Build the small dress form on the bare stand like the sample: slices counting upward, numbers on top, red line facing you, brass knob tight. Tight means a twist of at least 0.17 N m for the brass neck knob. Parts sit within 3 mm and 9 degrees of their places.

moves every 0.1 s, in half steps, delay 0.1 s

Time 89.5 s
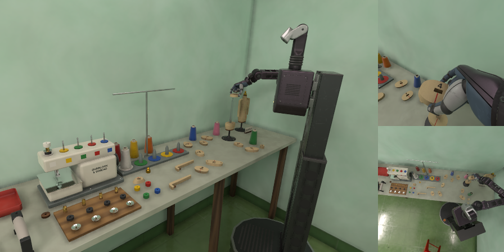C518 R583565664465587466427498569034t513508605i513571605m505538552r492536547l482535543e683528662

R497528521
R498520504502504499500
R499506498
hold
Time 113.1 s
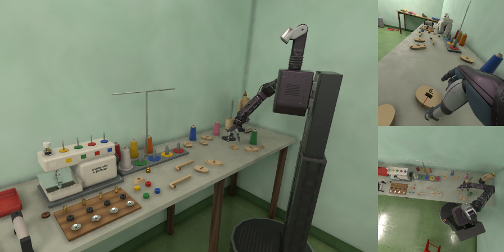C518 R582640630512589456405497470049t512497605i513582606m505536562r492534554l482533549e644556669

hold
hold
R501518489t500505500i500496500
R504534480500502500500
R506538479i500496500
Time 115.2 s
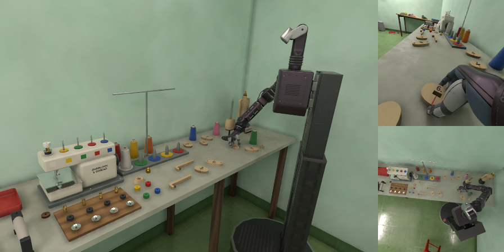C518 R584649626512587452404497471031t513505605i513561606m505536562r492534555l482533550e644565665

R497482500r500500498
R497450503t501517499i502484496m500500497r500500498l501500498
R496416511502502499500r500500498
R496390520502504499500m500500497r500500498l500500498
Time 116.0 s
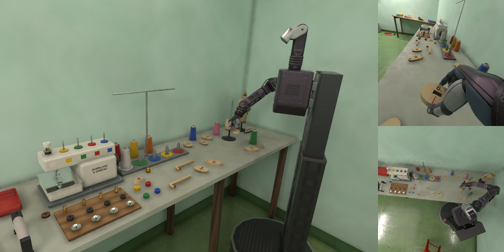C518 R582619632510587452403498475030t513506605i513561605m505536555r492534550l482533545e652547671

R490378540500522500500m500501498r500501498l500501499
R490378543500530500500
R493380549500538500500
R495382555499544498500
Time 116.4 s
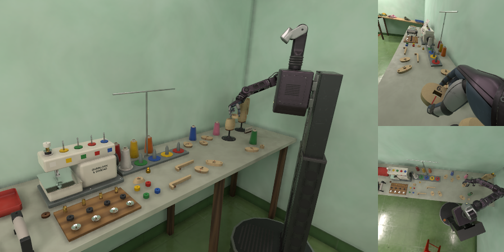C518 R580592643500587451400498496030t513506605i512560605m505537553r492535548l482534544e666534670

R499388562500550500500r500501499l500501499
R501396568500556500500
R505404573500562500500e547488480
R508412578500566500500e539496484
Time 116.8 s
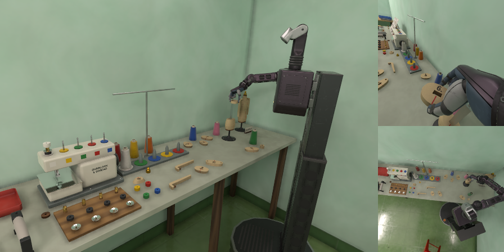C518 R580573655485588454404498527030t513506605i512560605m505537553r492535547l482535543e674530667

R508434576500564500500
R507464566498556501500
R504500547500540500500
R503528527500524500500
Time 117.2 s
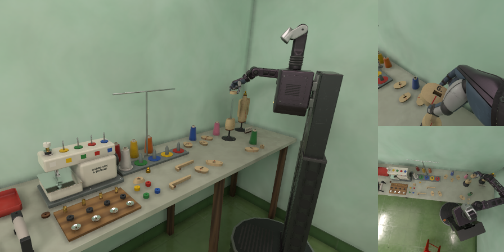C518 R581562670468587464423498564030t513506605i512560605m505537553r492536547l482535543e680529664

R499536511
R498522501500504500500
hold
hold
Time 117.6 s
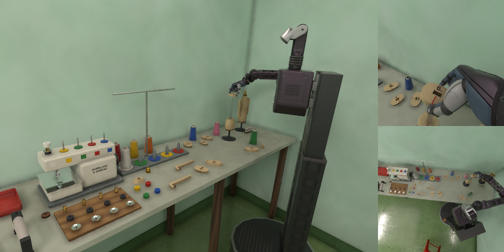C518 R581567673465587466428498569030t513506605i512560605m505537553r492536547l482535543e681529664

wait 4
R497500497
hold
hold
hold
R497510497499498498500
R497522497499496498500
R497530497
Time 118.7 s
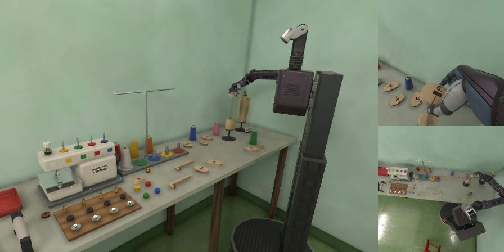C518 R581568672465587466428498569030t513506605i512560605m505537553r492536547l482535543e680529664

R499530498
R500528497
R500530497
R499536498t500517498r499501499l500501500
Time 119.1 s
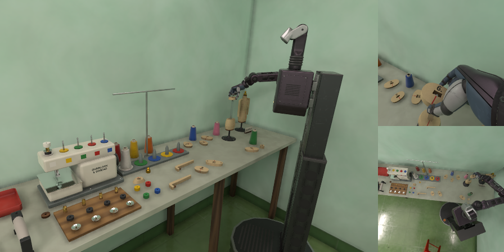C518 R581574672466587465427499568030t513506605i512560605m505537553r492536547l482535543e680529664

R499548498
R499570498
R499588498
R499596498
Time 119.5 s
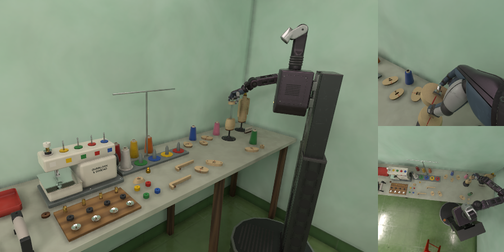C518 R581583672466587465427499568030t512506604i512560605m505537553r491536547l482535543e678530665

R499594498
R499586498
R499572498
R499552498
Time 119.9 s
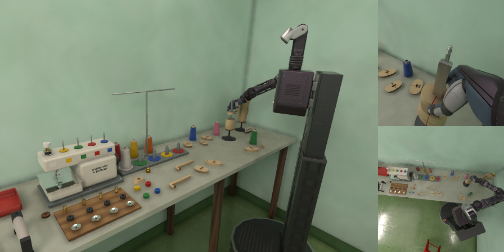C518 R581602672466587465427499568030t512506604i512560605m505537553r491536547l481536543e672533668

R499536498
R499518498
R499506498
hold
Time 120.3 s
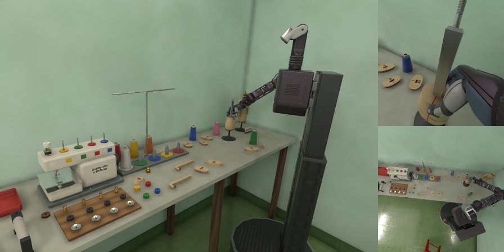C518 R581610672466587465427499568031t512505604i512560605m505537553r491536547l481536543e668535669

hold
R499502498500500497500t500513500i502489498
Rt500504500i501496499
R497500497503500497500t500499500i500501500
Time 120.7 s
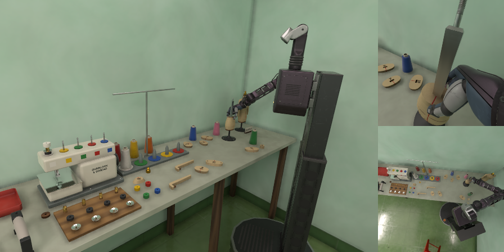C518 R581610672466587465427499568031t512506604i513560605m505537553r491536547l481536543e668535669

R502498499503500497500t500497500i499503500
R517480507502502499500t500495500i500505500
R534462515500504500500t500487499i500522499m500499504r500499503l501498502
R554456501503510497500t500491500i500519500m500500505l500499502
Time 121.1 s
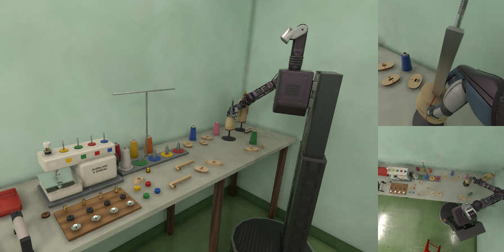C518 R583608674468588466427499569038t513501604i512565605m505537553r491536547l482535543e672533668

R564464473508518493500t500498500i500512500m500500506r500498506l500499503
R564482436512526487500m500500505r500499503l500499502
R551500410512528484500t500503500m500500504l501498503
R521520396511520485500r500500502l501499503
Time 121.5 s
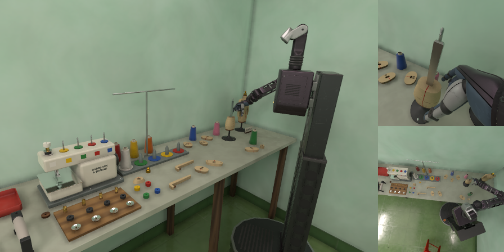C518 R594603669468591474435499576051t513496604i512582606m505537559r491534552l481534546e682530663

R485536396511508488500t500501500l501499502
R448552405508494491500m500500501
R420560416505482493500r500500502l500500501
R400564428502472496500e347552528
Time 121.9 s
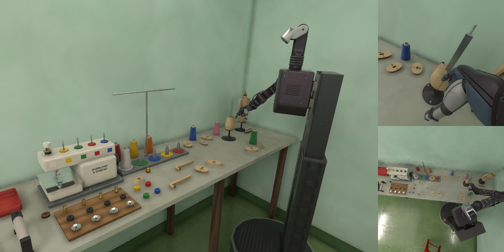C518 R594609649474595483441498581050t513497604i512582606m505537562r491534554l482532549e670536668

R392562438502464499500e356542512
R385556452503452497500e370526500
R383550461506440495500e380514491
R390538474510432494500e393500485
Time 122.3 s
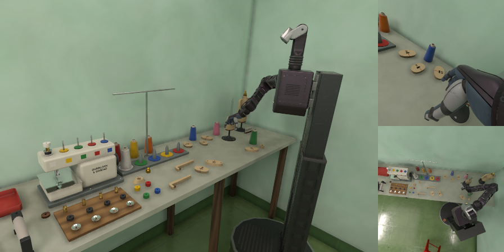C518 R570623636483596479420499560050t513497604i512582606m505537562r491534555l482532550e634545671

R399528485512430495500e401484481
R408518496516428497500e402468477
R419510505517428498500e401462470
R426506509520428501500e407462464
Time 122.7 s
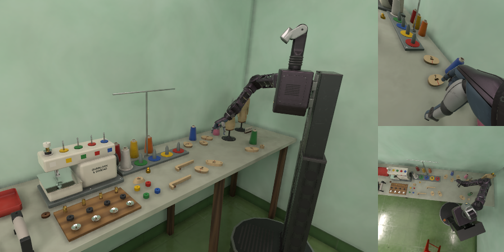C518 R550629634496598483401498515050t513497604i512582606m505537562r491534555l482532550e614540666

R430510511518430503500
R434520510517432504500
R440530510515436505500
R456542507512450505500
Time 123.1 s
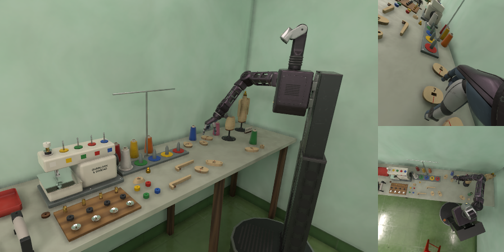C518 R536632636500600494406498466050t513497604i512582606m505537562r491534555l482532550e598539657

R473546503508468503500
R489532499
R497512500501496502500
hold
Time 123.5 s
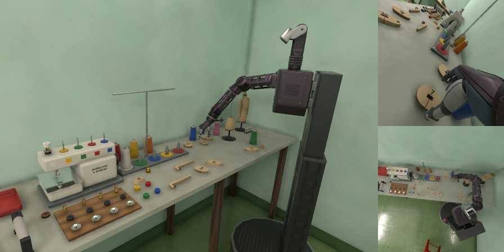C518 R531640637499600499414498448050t513497604i512582606m505537562r491534555l482532550e594546653

hold
hold
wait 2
R503498497
hold
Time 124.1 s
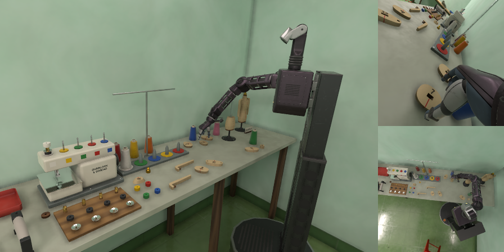C518 R531640638499600499415498448050t513497604i512582606m505537562r491534555l482532550e594547653

R503498497
hold
hold
hold
R502518499t500506500i500496500
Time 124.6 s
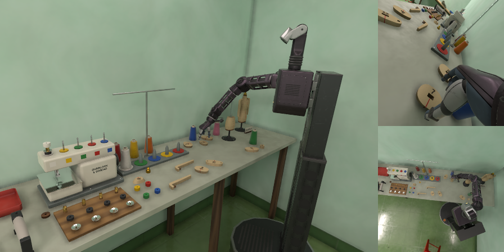C518 R531640638499600499414498448050t513497604i512582606m505537562r491534555l482532550e594546653

R502536499
R502542499t500505500
R499534498501500502500t500505500i500497500
R500526497t500505500
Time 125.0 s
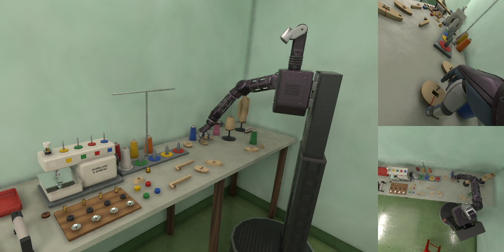C518 R531646638499600499414498448042t513503604i512578606m505537562r491534555l482532550e594552651

R503518497i500497500
R502508499500500500500t500504500i500497500
R500502497497500500500t500503500
R499498498496500498500t500503500i500497500
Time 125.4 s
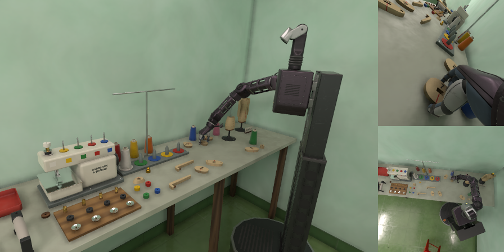C518 R532650638498600499415498448034t513508604i512574606m505537562r491534555l482532550e594556650

Rt500503500
R500498497499500498500t500504500i500497500
R502498499499500498500t500504500i500497500
Ri500497500
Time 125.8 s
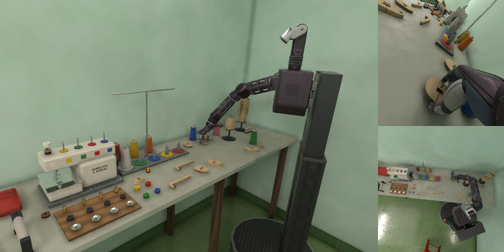C518 R531649638499600496415498448030t513512604i512571606m505537562r491534555l482532550e594557649

hold
R500500497t501508499i501492499m500500498r500500498l500501499
Rt501514498i501487499m500500497l501500498
Rt501514498i501487499r500500498l501500498
Rt501516497i501484498m500500497r500500498l501501498
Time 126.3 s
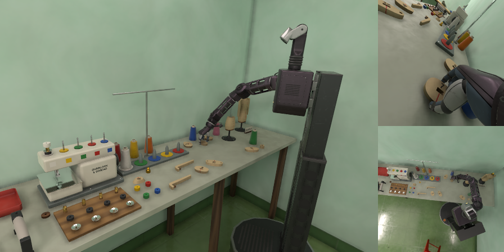C518 R531650638500600496415498448027t513513604i513569605m505537560r491534554l482533548e594557649

R502498499r500500498l501500498
Rm500500497r500500498l500500498
Rr500500498l500500498
hold
Rm500500498r500500498l500501498
hold
R502494496m500500498r500501498
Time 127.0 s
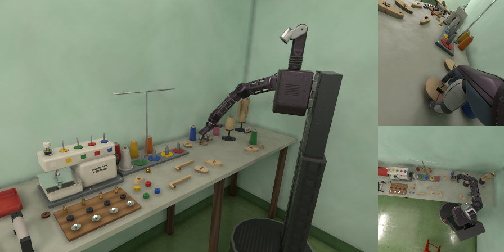C518 R531650638500600496415498448026t513514604i512569605m505537555r492534550l482534544e594557649

R506478492500506500500
R515462484500514500500
R533470468500528500500m500501499r500501499l500501499
R553490454500540500500
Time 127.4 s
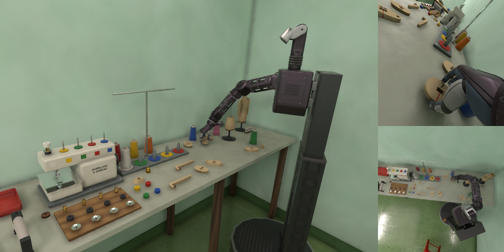C518 R533645636500600496411498454026t513514604i512569605m505537554r492535548l482534543e595552652

R574502448500546500500
R588502446502548499500e573528537
R589494456502552499500e568528528
R580492464503554500500e556530518
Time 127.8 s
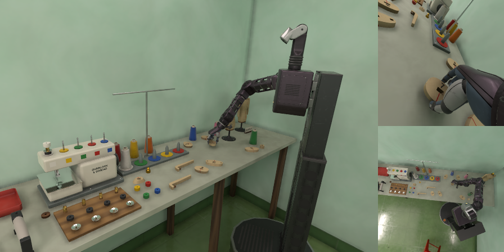C518 R548645626499600497401498484027t513514604i512569605m505538553r492536548l482535543e607553660

R561506476501546502500
R539522484500532500500
R517530493500516500500
R507528496
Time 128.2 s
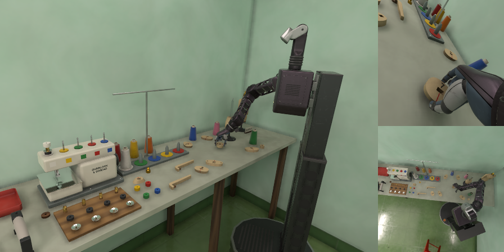C518 R559647622498600498401498512027t513514604i512569605m505538553r492536548l482535543e615560662

R502516499
hold
R500500497
hold
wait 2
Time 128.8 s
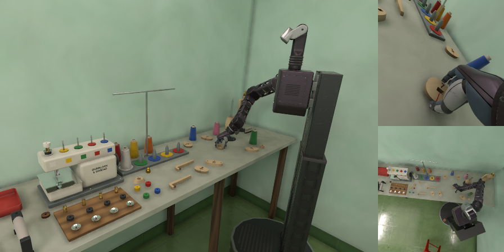C518 R559650622498600498401498513027t513514604i512569605m505538553r492536548l482535543e616563661

hold
R500500500t500515497i502484498r500501499
hold
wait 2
R499502498502500499500t500508499i500492499
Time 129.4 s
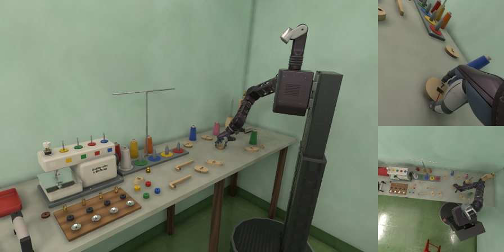C518 R559650622498600498401498513027t512514604i513569605m505538553r492537547l482535543e616563661

R500502497504500499500t501500500i499500500
R500500497t500498500i500502500
R500496497t500496500i500504500
R500478503493500501500t500487500i500510500m500499502r500500501l500500501
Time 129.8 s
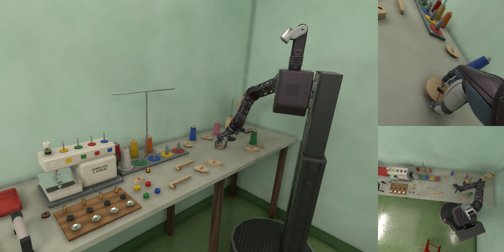C518 R559650622498600500401498513030t512512604i513572605m505538553r492537547l482535543e615563660

R499458508483498502500t500484500i500513500m500500505r500497503l500498504
R502456517470494505500t500488500i500507500m500500505r500497504l500499503e538460531
R503464524459492504500m500500505r500499504l501498503
R502472530451490505500t501499500i500498500m500499504r500500503l501499504
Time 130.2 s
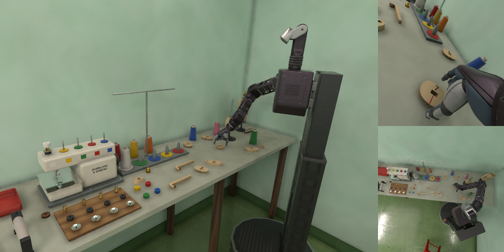C518 R559644624497599489401498512050t512498604i512584605m505537557r492534550l482534545e619558664

R498474528453490504500m500499503r500500502
R500492516463490503500m500500502r500500502
R497508500476494503500r500500502
Rm500500501l500500501
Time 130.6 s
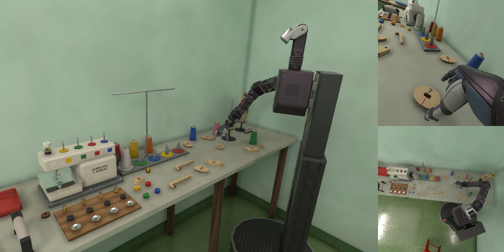C518 R559639628496591459400498506050t513497604i513582605m505536562r492534553l482532549e627554668

R500506494r500500502
R500500497500500500500
hold
hold
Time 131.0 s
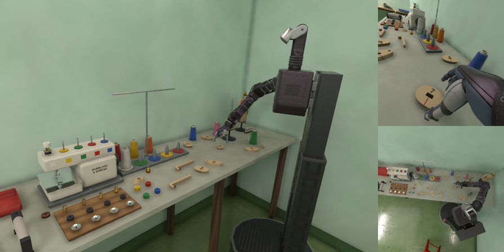C518 R559641627496589455400498504050t513497604i513582605m505536562r492534555l482532550e627557667

R501516492t500506500i500495500
R501532483
R501538477t500505500i500496500
R498532480t500505500i500496500
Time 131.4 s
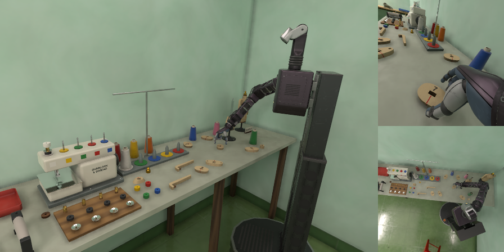C518 R559645626496589455400498504042t513502604i513577606m505536562r492534556l482532550e627560666

R500524484t500505500i500496500
R499516490t500505500i500496500
R500508494t500504500i500496500
R500502497497498500500t500503500i500496500
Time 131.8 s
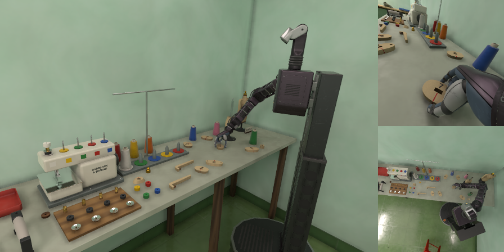C518 R559650623496589455400498504034t513508604i513572606m505536562r492534556l482532550e627565663

Rt500503500i500496500
R500500500497500500500t500504500i500496500
R502500499496500501500t500504500i500496500
Rt500503500i500497500
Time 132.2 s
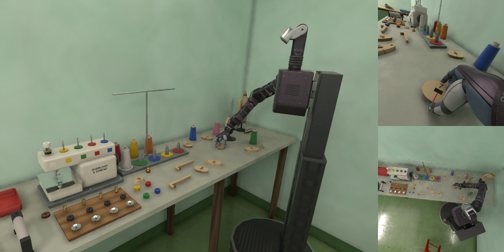C518 R559650623496588453400498504030t513510604i513569606m505536562r492534556l482532550e627565663

R500500497497500500500t500508499i501491499m500500498r500500498l500501499
R499500498497500500500t500514498i501486498m500500497l501500498
Rt501515498i502485498r500500497l501500498
Rt501516498i502484498m500500497l501500498
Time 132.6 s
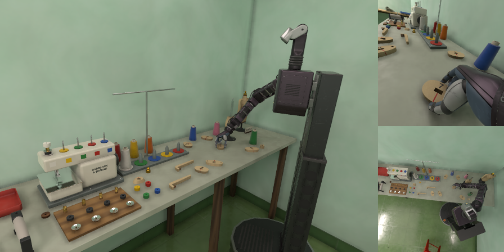C518 R559650623497587451400498504028t513511604i513567605m505537560r492534554l482533549e627566663

Rt501516498r500500498l500500498
Rm500500497r500500498l500500498
Rr500500498l500500498
R500484500500502500500
R500456500500506500500m500500498r500500498l500501498
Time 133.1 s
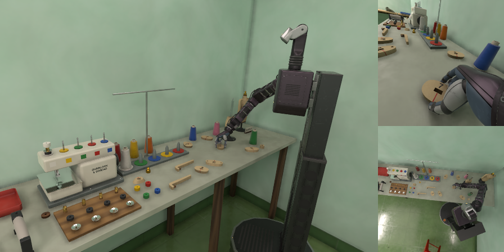C518 R559650623496587451400498504028t513511604i514567606m505537556r492534551l482533546e627565663

R501422507500516500500
R503394513500530500500
R506380524500544500500i500484497m500501498r500501498l500501499
R508380533500554500500e559438525
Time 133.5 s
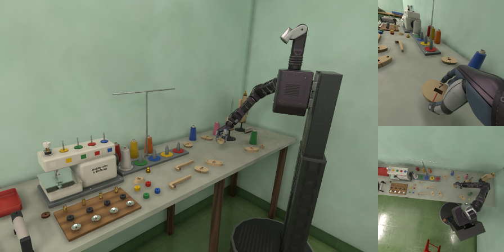C518 R559636625491587451401498515028t513511604i514567606m505537555r492534549l482534544e631557668

R510384542502550499500
R510384547502538499500
R512388550500522500500r499501499l500501499
R515392553500512500500
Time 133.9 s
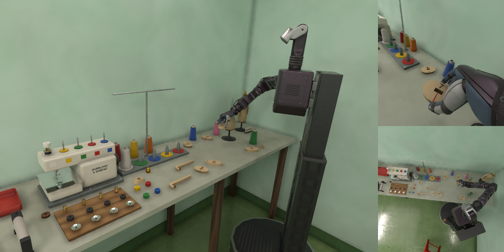C518 R560613633476587458411498546028t513511604i512567605m505538553r492535548l482535543e643544672

R520396557502506499500
R526400557502506499500
R534402560500508500500
R541404565500512500500
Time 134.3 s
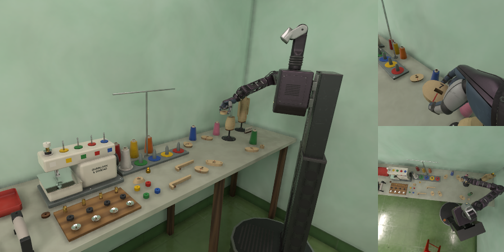C518 R564591645474588460415498552028t513511604i512567605m505538553r491536547l482536543e657534672

R548408570499516498500
R552412571499518498500
R554422570500518500500
R552442566500518500500e553512472
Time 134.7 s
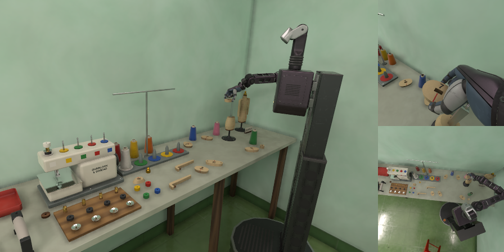C518 R574573660470588462421499561028t513511604i512567605m505538553r491536547l482536542e673532667

R541470552500516500500
R523504533499510498500
R509518516500506497500
R501514504502502499500
